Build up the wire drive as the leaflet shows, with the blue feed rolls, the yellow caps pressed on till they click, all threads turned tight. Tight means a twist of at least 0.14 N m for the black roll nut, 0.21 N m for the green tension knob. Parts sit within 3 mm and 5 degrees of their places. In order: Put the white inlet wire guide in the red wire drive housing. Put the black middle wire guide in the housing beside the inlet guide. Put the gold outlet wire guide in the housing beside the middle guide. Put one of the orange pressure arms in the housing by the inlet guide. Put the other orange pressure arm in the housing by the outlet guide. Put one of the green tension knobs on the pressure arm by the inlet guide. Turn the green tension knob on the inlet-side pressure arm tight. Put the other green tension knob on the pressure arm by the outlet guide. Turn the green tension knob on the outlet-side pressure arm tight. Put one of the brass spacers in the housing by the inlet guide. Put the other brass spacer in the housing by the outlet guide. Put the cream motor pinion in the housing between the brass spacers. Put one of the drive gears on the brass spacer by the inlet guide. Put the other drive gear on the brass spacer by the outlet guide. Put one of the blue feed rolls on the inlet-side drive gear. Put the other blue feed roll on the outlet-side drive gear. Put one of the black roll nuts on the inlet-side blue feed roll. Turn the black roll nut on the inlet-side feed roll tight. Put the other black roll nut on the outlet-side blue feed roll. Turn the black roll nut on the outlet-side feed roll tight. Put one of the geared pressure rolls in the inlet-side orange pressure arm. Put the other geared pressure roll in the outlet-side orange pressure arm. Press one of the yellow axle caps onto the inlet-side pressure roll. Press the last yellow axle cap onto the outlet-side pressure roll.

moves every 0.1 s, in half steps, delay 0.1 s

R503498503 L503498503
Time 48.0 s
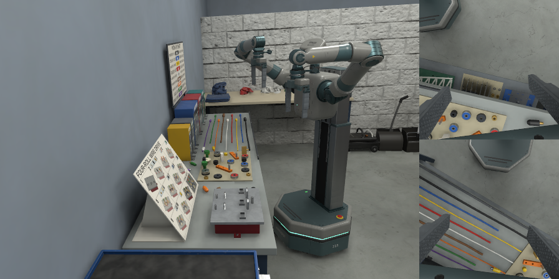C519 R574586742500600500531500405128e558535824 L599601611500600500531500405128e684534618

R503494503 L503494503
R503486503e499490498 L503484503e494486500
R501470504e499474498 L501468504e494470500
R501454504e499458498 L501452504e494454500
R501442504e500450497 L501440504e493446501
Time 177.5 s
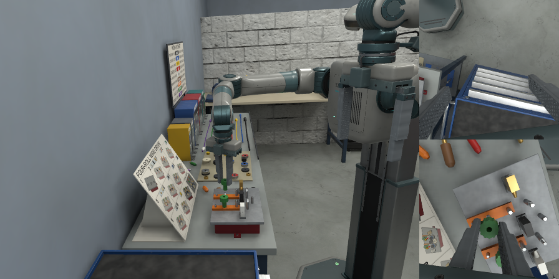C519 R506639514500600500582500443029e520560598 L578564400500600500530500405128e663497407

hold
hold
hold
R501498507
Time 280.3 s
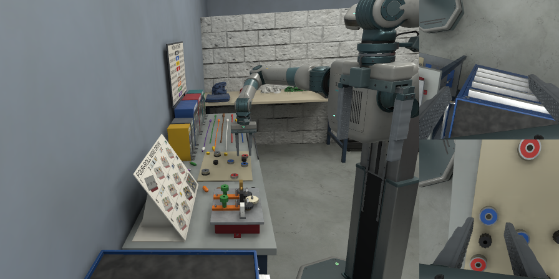C519 R536656625500600500400500507051e569563699 L578564401500600500530500405128e663496407

hold
hold
R503520500
R506542500
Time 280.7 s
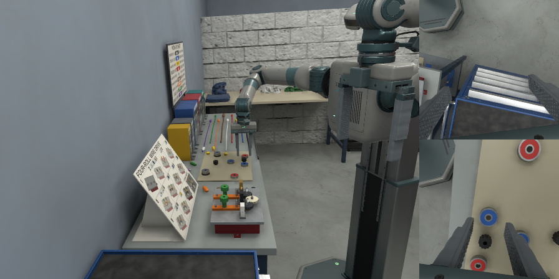C519 R536657624500600500400500507051e569563698 L578564401500600500530500405128e663496407

R504560502
R503564500
R501556502
R503542500
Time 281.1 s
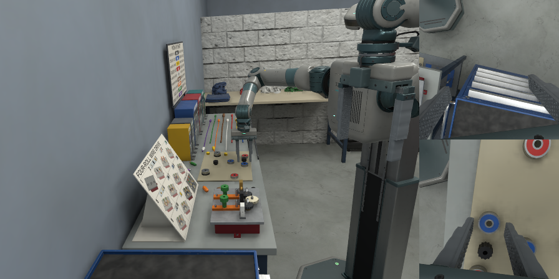C519 R537667624500600500400500507051e567566696 L578564401500600500530500405128e663496407

R503524500
hold
hold
hold
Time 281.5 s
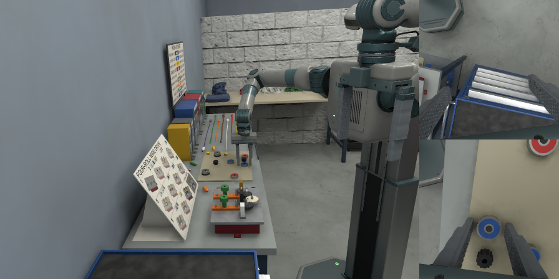C519 R537670624500600500400500507051e566567696 L578564401500600500530500405128e663496407

R503498500500500500460
R503498500500500500460
R503498500500500500462
hold
hold
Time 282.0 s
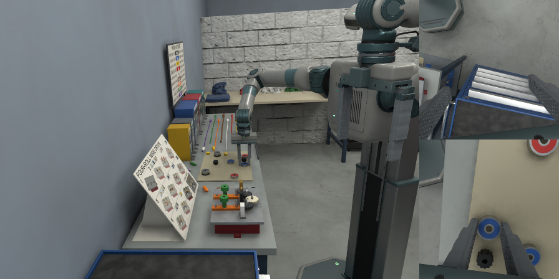C519 R537670624500600500400500507037e566567696 L578564401500600500530500405128e663496407

hold
R501476502
R500452500
R502414499
R501390492
R499384459e482466489 Le493500501
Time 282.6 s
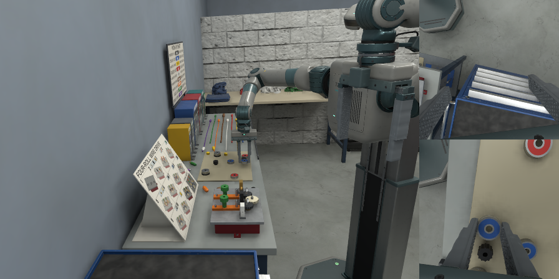C519 R537661624500600500400500507037e569564698 L578564401500600500530500405128e663496407

R493396421e438468458
R491426382e394472422
R488456360e375482394
R489474349e371488376
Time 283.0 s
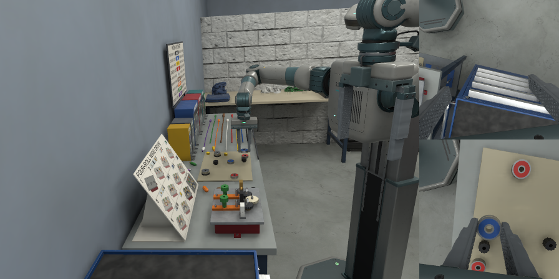C519 R535645611500600500400500507037e555560688 L578563401500600500530500405128e663496407

R490480346e379490364
R491480345e389488358
R491480345
R491480345
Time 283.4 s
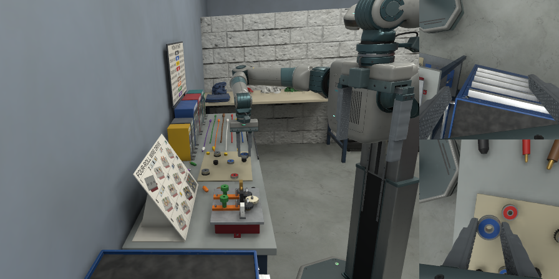C519 R533642584501600501400500507037e535558664 L578564400500600500530500405128e663496407

R491482345
R490482343e438492348
R490482346e450490346
R490480346e461490349
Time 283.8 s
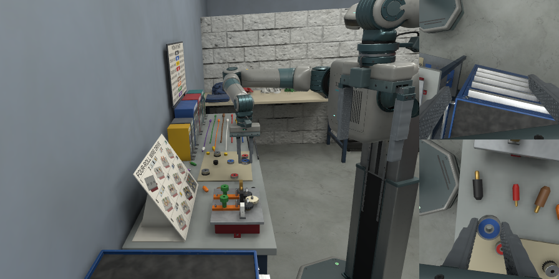C519 R531640558501600501400501507037e524557637 L578564400500600500530500405128e663497407

R490478346e471492346
R491482347
R488480347
R488480347
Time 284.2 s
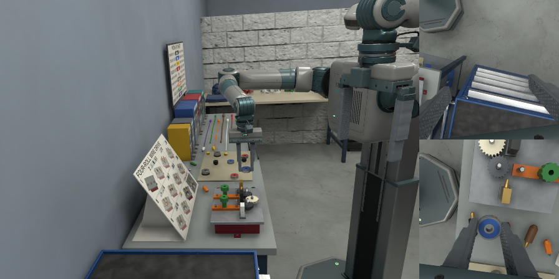C519 R529636531501600501400501507037e520555611 L578564400500600500530500405128e663496407

R488482347
R489484357
R489492370
R492512399
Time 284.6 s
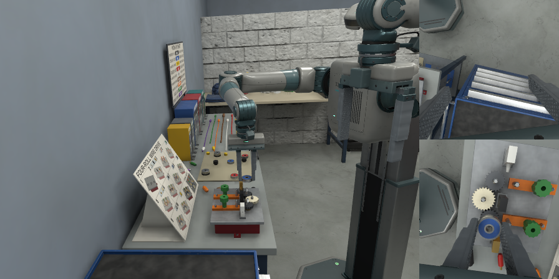C519 R527634505501600501400501507037e522556586 L578564400500600500530500405128e663496407

R496532430
R496540464
R497536487
hold
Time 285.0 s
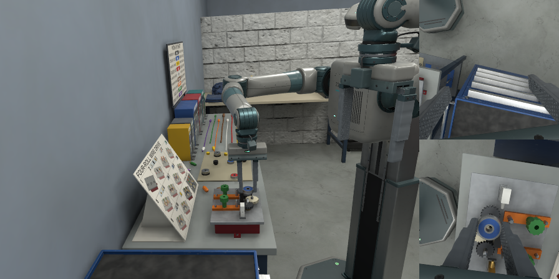C519 R526639493501600501400500508037e524560577 L578564400500600500530500405128e663496407

R501510502
hold
hold
hold
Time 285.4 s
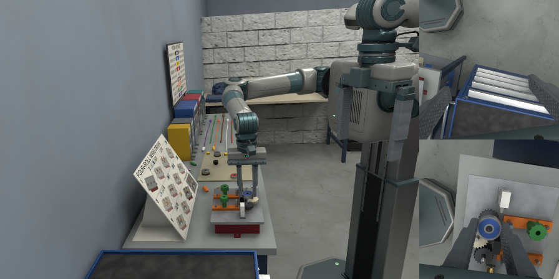C519 R526641492500600500400500507037e524561577 L578564400500600500530500405128e663496407

R501496504
R501498504
R502504506
R502508506
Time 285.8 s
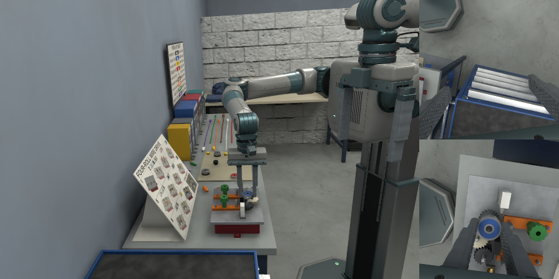C519 R525641493500600500400500507037e524561577 L578564400500600500530500405128e663496407

R502512506
R501512504
R501512502
R501512502
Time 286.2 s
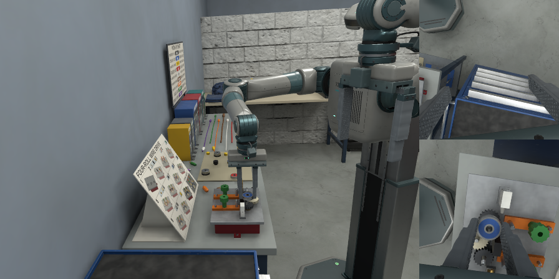C519 R526643493500600500400500507037e524562577 L578564400500600500530500405128e663496407

R503512503
R501512504
R501512504
R501512504
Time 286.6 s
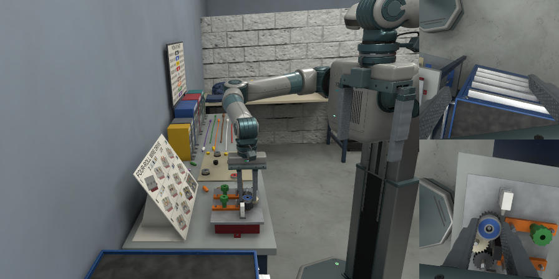C519 R526646493500600500400500507037e524564577 L578564400500600500530500405128e663496407

R501512502
R501512502
R501512502
R503510503
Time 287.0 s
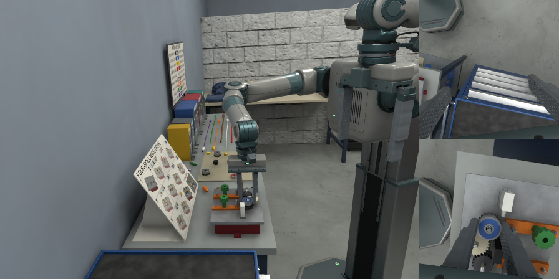C519 R525648493500600500400500507037e524565577 L578564400500600500530500405128e663496407

R503506503
hold
hold
R503500503500500500510
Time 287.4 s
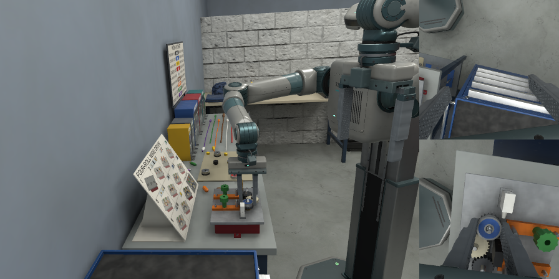C519 R526649493500600500400500507037e524566577 L578564400500600500530500405128e663496407

R503500503500500500507
hold
hold
hold
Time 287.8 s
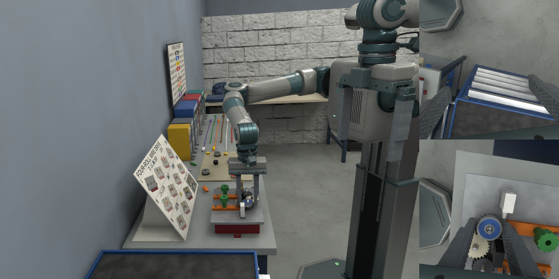C519 R526650493500600500400500507044e524566577 L578564400500600500530500405128e663496407

hold
hold
R500498503
hold
R500498506
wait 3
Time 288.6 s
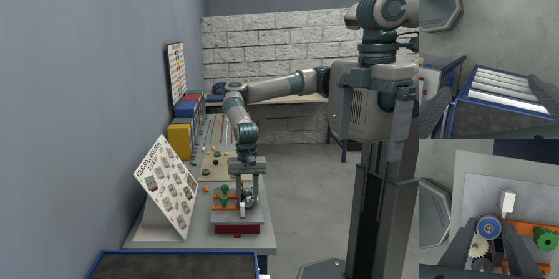C519 R525650493500600500400500507044e524566577 L578564400500600500530500405128e663496407

R503476503
R501450504
R500418516e493446514
R500402537
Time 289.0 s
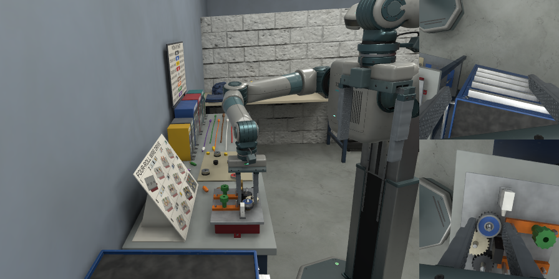C519 R525645493500600500400500507044e524562578 L578564400500600500530500405128e663496407

R499424579
R498462620
R495498649
R493512661500500500507
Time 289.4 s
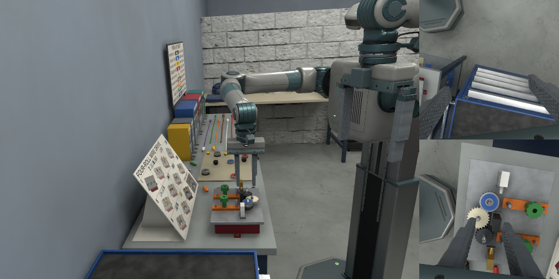C519 R525634507500600500400500507044e520555595 L578564400500600500530500405128e663496407

R493518661
R494518660
R496518659e514508649
R496518661e523508651
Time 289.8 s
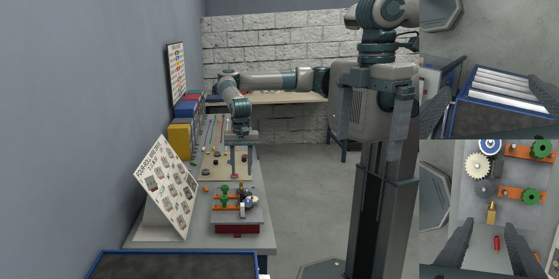C519 R523637534499600499400499507051e521556622 L578564400500600500530500405128e663496407

R496520661e532506646
R494518660e542506648
R494518660e552508647
R494518660e562510644
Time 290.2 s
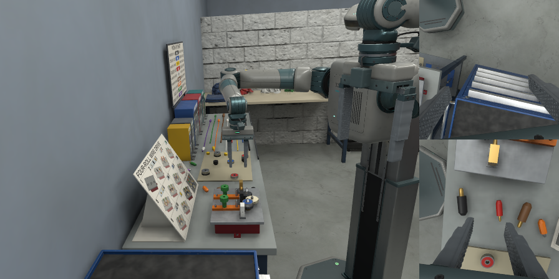C519 R522640561499600499400499507051e527557648 L578564400500600500530500405128e663496407

R494518660502500499500e571510639
R494520660e579510633
R496518659e588508628
R496518659e594508620
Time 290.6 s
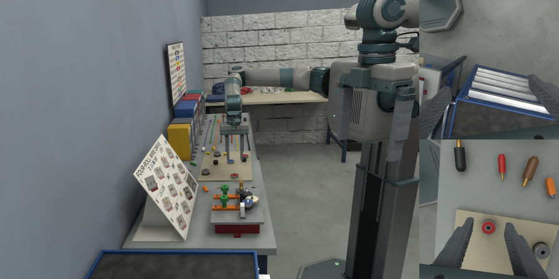C519 R521644588500600499400500507051e541559672 L578564400500600500530500405128e663496407

R496518659e599510610
R495520657e600510599
R494526647e594506585
R495532633
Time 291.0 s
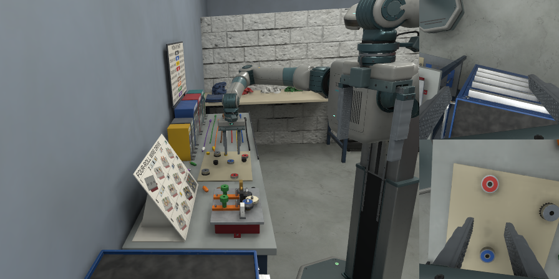C519 R520647614500600499400500507051e559560691 L578564401500600500530500405128e663496407

R497536610
R499536588
R499530564
R499522543
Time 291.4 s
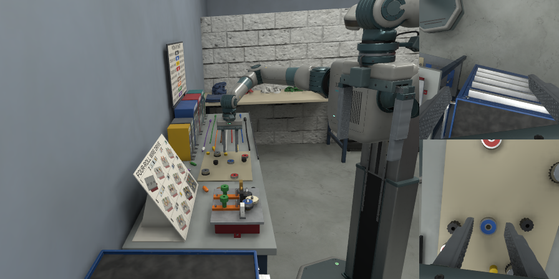C519 R519653633500600500400500507051e569562698 L578564401500600500530500405128e663496407

R501512523
hold
hold
hold
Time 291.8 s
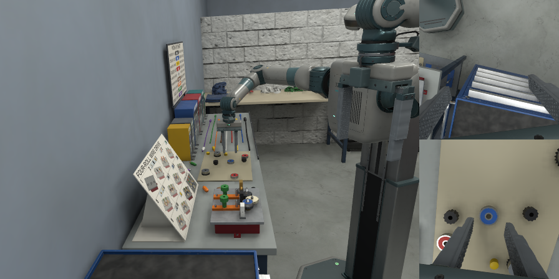C519 R519656637500600500400500507051e571562699 L578564401500600500530500405128e663496407

hold
hold
R502498499
R502498496
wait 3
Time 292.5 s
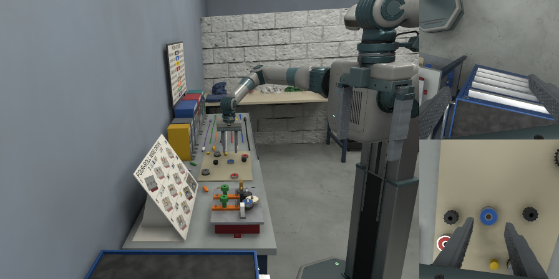C519 R519656636500600500400500507051e570562699 L578564401500600500530500405128e663496407

hold
R503520500
R504542499
R504560499
R503564500
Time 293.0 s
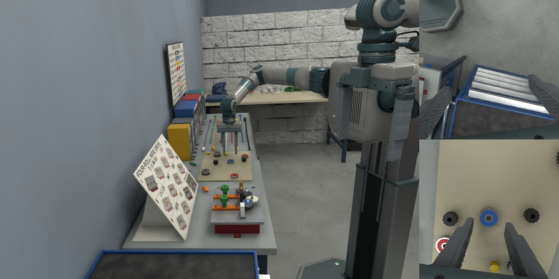C519 R519660636500600500400500507051e569564698 L578564401500600500530500405128e663496407

R502556499
R503542500
R503524500
hold
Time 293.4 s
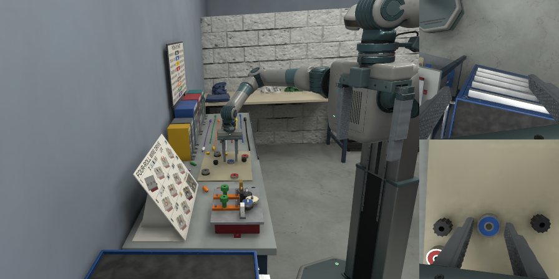C519 R519669636500600500400500507051e567566697 L578564401500600500530500405128e663496407

hold
hold
R503498500500500500460
R503498500500500500460
